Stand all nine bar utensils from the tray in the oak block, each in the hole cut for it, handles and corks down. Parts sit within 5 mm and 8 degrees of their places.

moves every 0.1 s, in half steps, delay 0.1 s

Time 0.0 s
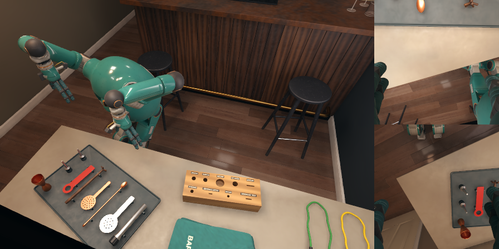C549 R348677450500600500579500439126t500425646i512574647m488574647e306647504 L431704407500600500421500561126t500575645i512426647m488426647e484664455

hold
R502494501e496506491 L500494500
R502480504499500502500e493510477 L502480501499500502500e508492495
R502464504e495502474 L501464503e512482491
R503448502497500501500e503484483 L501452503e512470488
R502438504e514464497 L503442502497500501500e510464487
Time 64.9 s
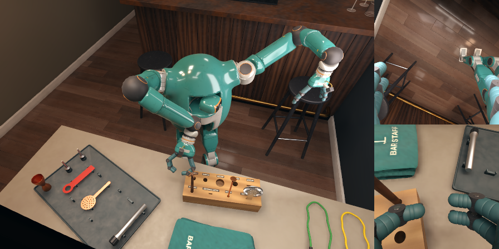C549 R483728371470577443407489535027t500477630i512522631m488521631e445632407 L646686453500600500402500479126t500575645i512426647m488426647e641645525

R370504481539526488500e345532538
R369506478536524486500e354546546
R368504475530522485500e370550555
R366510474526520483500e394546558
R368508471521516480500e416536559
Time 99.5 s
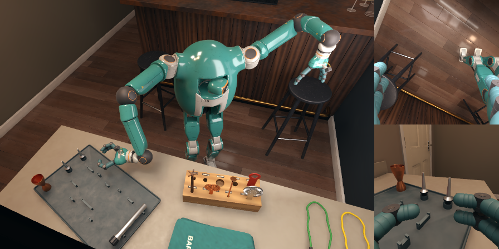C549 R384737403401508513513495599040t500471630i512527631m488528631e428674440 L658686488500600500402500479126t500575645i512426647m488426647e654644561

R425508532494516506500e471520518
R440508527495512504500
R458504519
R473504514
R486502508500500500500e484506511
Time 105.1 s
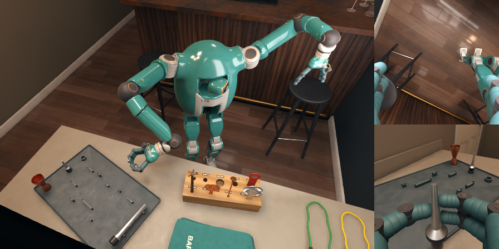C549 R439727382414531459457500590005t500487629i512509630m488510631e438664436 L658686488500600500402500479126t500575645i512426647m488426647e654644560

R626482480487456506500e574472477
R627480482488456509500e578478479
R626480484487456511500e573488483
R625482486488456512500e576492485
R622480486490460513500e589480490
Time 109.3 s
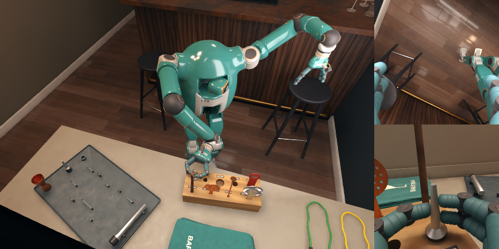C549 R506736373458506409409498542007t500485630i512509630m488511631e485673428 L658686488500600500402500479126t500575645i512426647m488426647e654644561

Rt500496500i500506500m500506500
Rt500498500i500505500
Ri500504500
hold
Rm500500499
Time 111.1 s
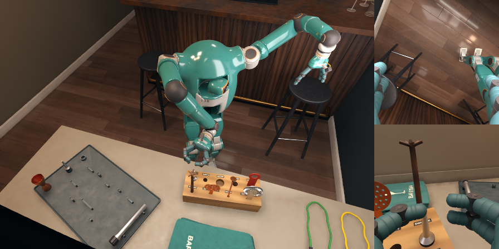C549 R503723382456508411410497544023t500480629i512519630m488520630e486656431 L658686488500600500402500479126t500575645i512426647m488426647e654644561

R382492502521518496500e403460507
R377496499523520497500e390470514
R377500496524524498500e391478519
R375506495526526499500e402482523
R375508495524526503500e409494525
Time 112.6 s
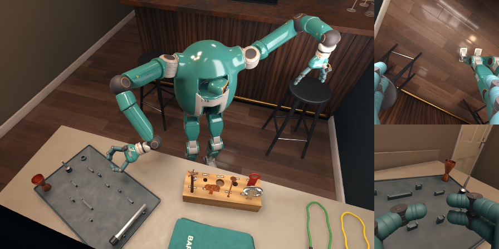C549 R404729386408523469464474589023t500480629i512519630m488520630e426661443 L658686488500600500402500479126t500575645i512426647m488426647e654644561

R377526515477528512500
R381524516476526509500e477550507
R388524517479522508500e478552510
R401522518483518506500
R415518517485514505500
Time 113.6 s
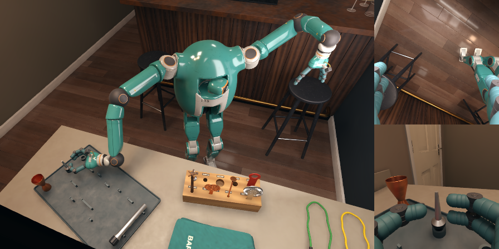C549 R353739395400505499499500600023t500480629i512519630m488520630e418682446 L658686488500600500402500479126t500575645i512426647m488426647e654644561

R493502503
hold
hold
R485510498
R467522497
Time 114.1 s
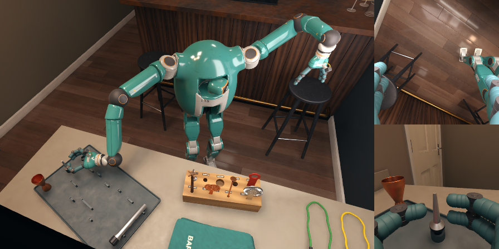C549 R351739395400505499499500600023t500480629i512519630m488520630e418682446 L658686488500600500402500479126t500575645i512426647m488426647e654644561

R460530497
R462530498
R469524500
R478518501
hold
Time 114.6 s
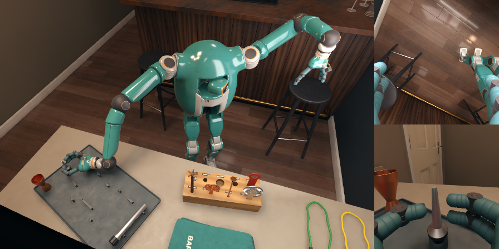C549 R342746395400505500500500600023t500480629i512519630m488520630e419692446 L658686488500600500402500479126t500575645i512426647m488426647e654644561

hold
hold
hold
Rt500505500i500496500m500496500
Rt500506500i500495500m500495500
hold
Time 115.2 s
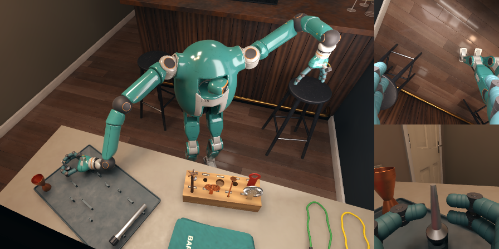C549 R341747395400505499499500600019t500482629i512518630m488518630e420693446 L658686488500600500402500479126t500575645i512426647m488426647e654644561

Rt500503500i500495500m500495500
Rt500502500i500495500m500495500
Rt500502500i500495500m500495500
Rt500503500i500495500m500495500
Rt500499500i500495500m500501500
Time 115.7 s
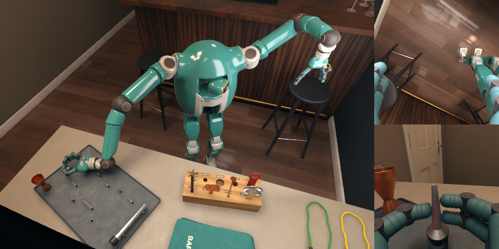C549 R341747395400505499499500600009t500486630i512511630m488512631e420693446 L658686488500600500402500479126t500575645i512426647m488426647e654644561

Ri500499500m500499500
Rt500502498i500499499m500498499
Rt500505497i500499498m500496498
Rt500506497i500497498m500496498
hold
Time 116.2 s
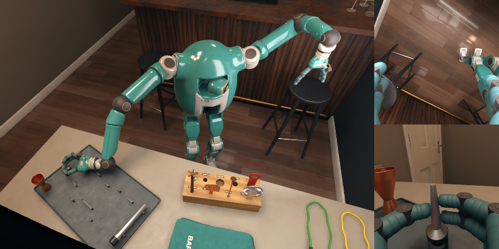C549 R341747395400505499499500600006t500487629i512509630m488511630e420693446 L658686488500600500402500479126t500575645i512426647m488426647e654644561

Rm500496498
Ri500496498
Rm500495498
hold
R500498500
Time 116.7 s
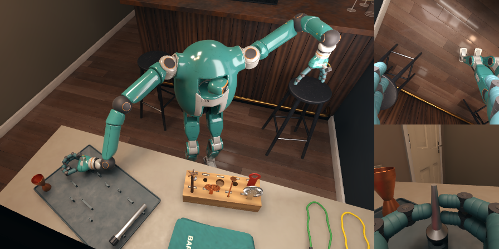C549 R341747395400505499499500600006t500487629i512509630m488510630e420693446 L658686488500600500402500479126t500575645i512426647m488426647e654644561

R500480500
R501460498
R514444497
R531442495
R556450492501500498500
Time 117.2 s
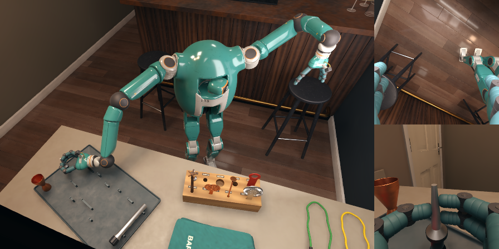C549 R343738394400505499499500600005t500487629i512509630m488510630e417683448 L658686488500600500402500479126t500575645i512426647m488426647e654644561

R580464487503498495500
R604470482505494491500
R620472483509492489500e513450494
R626474484511492486500e518450492
R628474485510490483500
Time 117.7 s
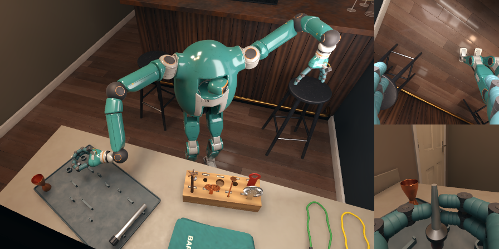C549 R369729390401513495494495600005t500487629i512509630m488510630e419669447 L658686488500600500402500479126t500575645i512426647m488426647e654644560

R628474485510488480500
R627474487510488480500
R625472488508486482500
R625470488507484481500
R625470488504482481500
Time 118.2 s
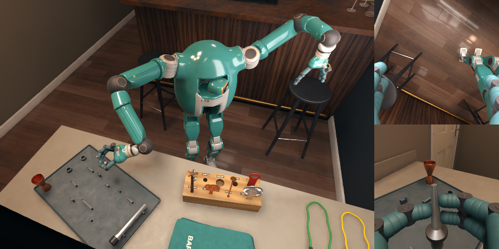C549 R400723387405529486482489598005t500487629i512509630m488510630e422662446 L658686488500600500402500479126t500575645i512426647m488426647e654644561

R624468490502480485500e534470485
R623468492498478487500
R624466490495476488500
R623468489493474491500
R623466489490472497500e561464480
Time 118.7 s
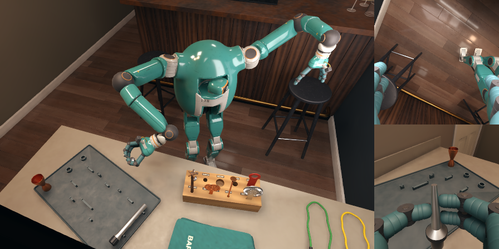C549 R437714383416542466459494591005t500487629i512509630m488510630e433654441 L658686488500600500402500479126t500575645i512426647m488426647e654644560

R623468489488470500500e571462479
R623468489486470503500e578462481
R621470488485468505500e586468484
R622470486483468509500e585476486
R622476486484468511500e584492485
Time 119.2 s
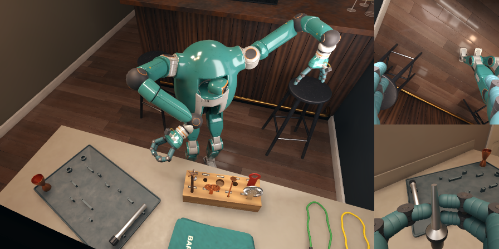C549 R467706380428536441438502578005t500487629i512509630m488510630e450646437 L658686488500600500402500479126t500575645i512426647m488426647e654644561

R623484485484468511500e587498487
R624488483486468512500e603490496
R622500482486470512500e605498500
R611518482488472512500
R592536482489478510500
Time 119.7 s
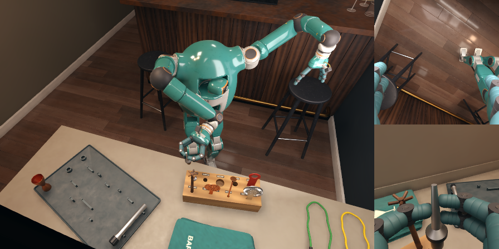C549 R504702374447517417416503554005t500487629i512509630m488510630e481645434 L658686488500600500402500479126t500575645i512426647m488426647e654644561

R566556486492482509500
R546568490493484508500
R526566495
R513558498499496502500
R504544498
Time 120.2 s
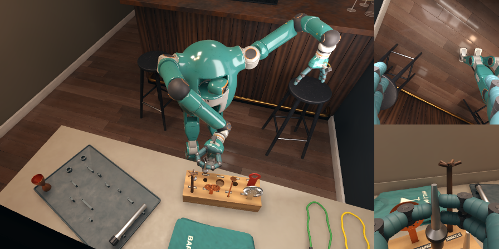C549 R519717371457509410410500543005t500487629i512509630m488510630e492659432 L658686488500600500402500479126t500575645i512426647m488426647e654644561

R501532498500498500500
R500518500
hold
hold
hold
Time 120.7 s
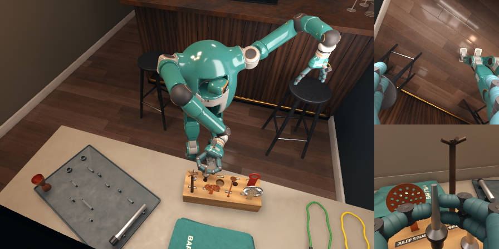C549 R519723371458509410409500542005t500487629i512509630m488510630e493663431 L658686488500600500402500479126t500575645i512426647m488426647e654644561

R502514501500500504500
R503524502499500506500
R502526501497500505500
R500520500
R499518502500500500500t500504499m500495497
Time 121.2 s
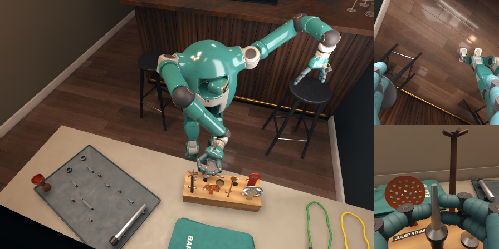C549 R519728371458506409409497542005t500487629i512509630m488510630e496668431 L658686488500600500402500479126t500575645i512426647m488426647e654644561

R500512500
R500512500
R500514500
R500510500
hold
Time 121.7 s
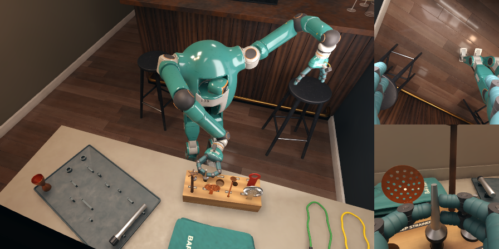C549 R519731371458506409409498542006t500487630i512509630m488510630e496670431 L658686488500600500402500479126t500575645i512426647m488426647e654644561

R500500500
hold
R500502500
R500510500
R500520500
R500522500
R498520499
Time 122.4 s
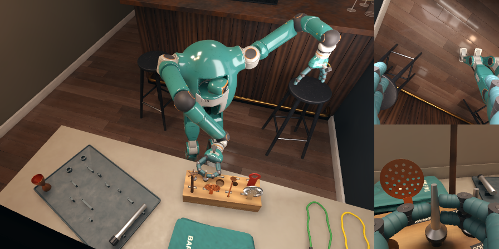C549 R519734371458507409409498542006t500487630i512509630m488510630e497673431 L658686488500600500402500479126t500575645i512426647m488426647e654644561

hold
hold
hold
R500500500
Rt500503498i500497498m500497498
Rt500501500i500499500m500499500
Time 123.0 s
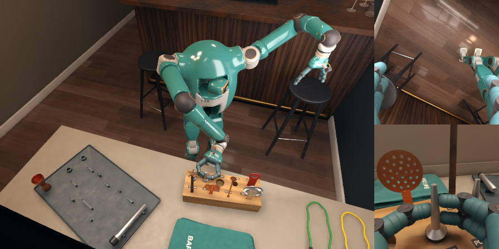C549 R519736371458506409409498542006t500487630i512509630m488510630e497674431 L658686488500600500402500479126t500575645i512426647m488426647e654644561

Rt500499500i500501500m500501500
Rt500498500i500502500m500502500
Rt500497500i500504500m500503500
Rt500496500i500505500m500504500
Ri500506500m500505500
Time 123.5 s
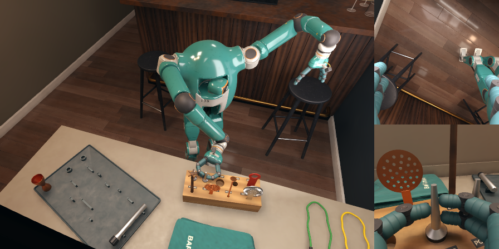C549 R519736371458506409409498542010t500484630i512511630m488512630e497674431 L658686488500600500402500479126t500575645i512426647m488426647e654644561

hold
Rt500500499
hold
hold
hold
R505484512t500492500i500508500m500508500
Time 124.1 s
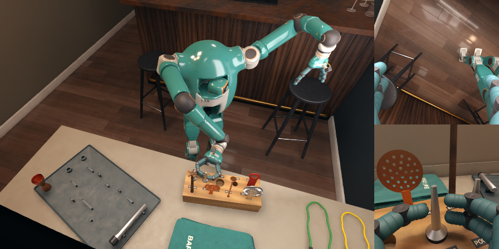C549 R519736371458506409409498542018t500482629i512517630m488517630e497674431 L658686488500600500402500479126t500575645i512426647m488426647e654644561

R510468522t500491501i500509500m500509500
R511452532504500498500
R504448537509502496500t500496500
R485450533514504492500
R461458526521506489500
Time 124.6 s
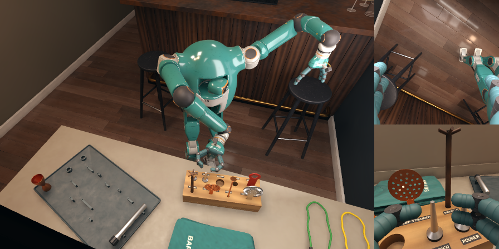C549 R521726379458512410409498542035t500473630i512525630m488525630e496665431 L658686489500600500402500479126t500575645i512426647m488426647e654644561

R433466516529510482500
R413474509539512477500
R408482506544514473500e371440514
R411488501545516471500
R413492497543516470500
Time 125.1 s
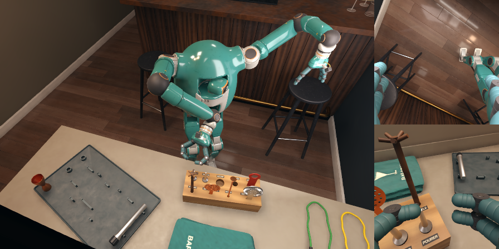C549 R498719382455552427415501552036t500473629i512526630m488526630e463647434 L658686488500600500402500479126t500575645i512426647m488426647e654644561

R414498496544516468500
R415502494543516467500
R415504494541514466500
R411506496541512466500
R409508497540512463500
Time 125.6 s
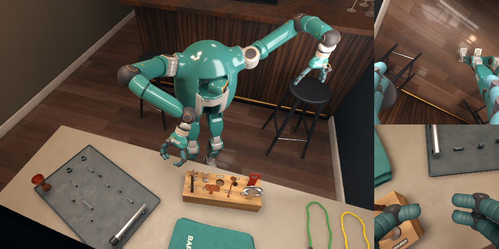C549 R475721382469586460423502564036t500473629i512526630m488526630e433647444 L658686488500600500402500479126t500575645i512426647m488426647e654644561

R405516499540510463500e430518540
R402520500539506465500
R406522502537504469500
R411524505532502473500
R420526509527500479500
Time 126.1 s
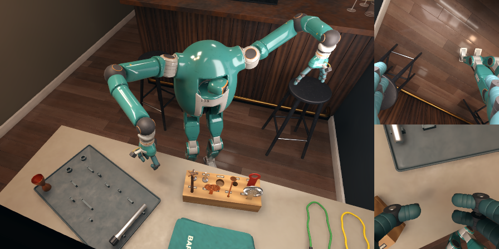C549 R453726383495600492428502570036t500473629i512526630m488526630e420652451 L658686488500600500402500479126t500575645i512426647m488426647e654644561

R434522510521500484500
R449518507512500491500
R464516506508498495500
R481510505
R493502503
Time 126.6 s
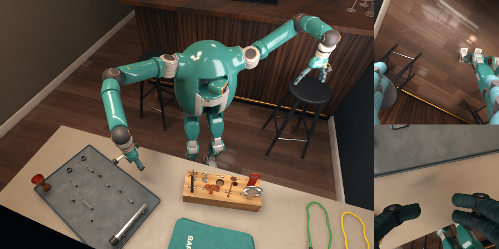C549 R438731386506600506428500570036t500473629i512526630m488526630e416658453 L658686488500600500402500479126t500575645i512426647m488426647e654644561

hold
R500500500
hold
B503497501
B507491504
B513485506
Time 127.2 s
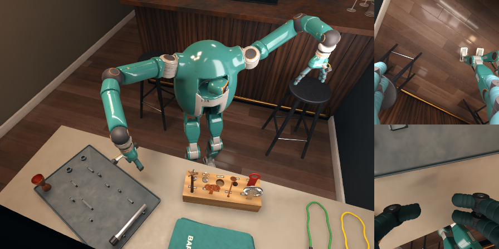C549 R438731385505600506428500569036t500473629i512526630m488526630e415658453 L658686488500600500402500479126t500575645i512426647m488426647e653644560

B518479508
B522474510
B525471512
B528468514
B530466515
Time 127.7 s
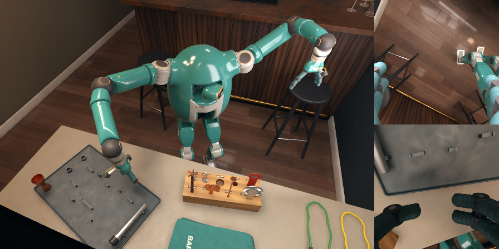C549 R432731366505600506425500566036t500473629i512526630m488526630e407658432 L648686478500600500403500474126t500575645i512426647m488426647e640644550

B531465515
B530465514
B529466514
B527468513
B524472512
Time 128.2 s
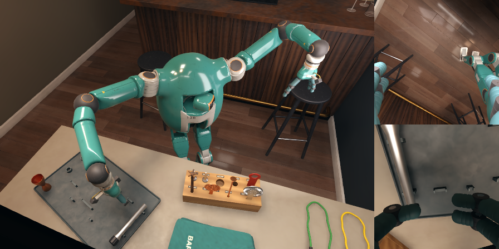C549 R426731341505600506422500562036t500473629i512526630m488526630e397658406 L635686465500600500405500469126t500575645i512426647m488426647e624644536

B520476510
B516482508
B511487505
B506493502
hold
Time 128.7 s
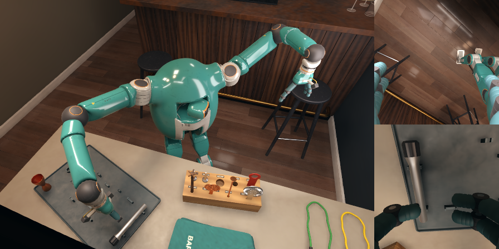C549 R424731329505600507420500560036t500473629i512526630m488526630e394658394 L630686458500600500406500467126t500575645i512426647m488426647e617644530

hold
hold
hold
hold
R499498483
